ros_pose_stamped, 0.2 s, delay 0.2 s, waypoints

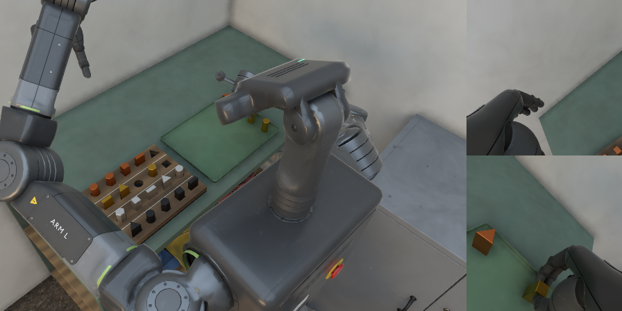R 475 -475 51, 0 0 -100, 25 -97 0, 15, tips 15 31 124, 23 61 125, 7 61 125, -10 40 60, -21 39 55. L 566 49 454, 0 0 -100, -100 0 0, 96, tips 15 12 123, 21 -106 124, 4 -106 125, -13 -107 122, -28 -104 102. Base. Camera -172 323 992, 44 -49 -75, -69 -72 7
right_pose: {position: {x: 0.4751, y: -0.4755, z: 0.0512}, orientation: {x: -0.992, y: -0.126, z: 0.002, w: 0.000}}
right_gripper: {position: 0.0152}
right_thumb: {thumb_x: 0.0151, thumb_y: 0.0307, thumb_z: 0.1242}
right_index: {index_x: 0.0233, index_y: 0.0612, index_z: 0.1255}
right_middle: {middle_x: 0.0065, middle_y: 0.0608, middle_z: 0.1254}
right_ring: {ring_x: -0.0097, ring_y: 0.0399, ring_z: 0.0601}
right_little: {little_x: -0.0210, little_y: 0.0395, little_z: 0.0545}
left_pose: {position: {x: 0.5656, y: 0.0494, z: 0.4540}, orientation: {x: 0.707, y: -0.707, z: 0.000, w: 0.000}}
left_gripper: {position: 0.0960}
left_thumb: {thumb_x: 0.0151, thumb_y: 0.0120, thumb_z: 0.1231}
left_index: {index_x: 0.0211, index_y: -0.1057, index_z: 0.1242}
left_middle: {middle_x: 0.0040, middle_y: -0.1062, middle_z: 0.1253}
left_ring: {ring_x: -0.0125, ring_y: -0.1069, ring_z: 0.1215}
left_little: {little_x: -0.0281, little_y: -0.1044, little_z: 0.1022}
base: {forward: 0.0000, left: 0.0000, turn_left: 0.000}

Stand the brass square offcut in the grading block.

right_pose: {position: {x: 0.4756, y: -0.4746, z: 0.0725}, orientation: {x: -0.992, y: -0.130, z: 0.002, w: -0.001}}
right_gripper: {position: 0.0004}
right_thumb: {thumb_x: 0.0161, thumb_y: 0.0457, thumb_z: 0.1192}
right_index: {index_x: 0.0223, index_y: 0.0532, index_z: 0.1225}
right_middle: {middle_x: 0.0055, middle_y: 0.0528, middle_z: 0.1224}
right_ring: {ring_x: -0.0097, ring_y: 0.0409, ring_z: 0.0571}
right_little: {little_x: -0.0210, little_y: 0.0405, little_z: 0.0525}
left_pose: {position: {x: 0.5654, y: 0.0503, z: 0.4541}, orientation: {x: 0.707, y: -0.707, z: -0.001, w: 0.000}}
base: {forward: -0.0002, left: 0.0001, turn_left: 0.000}
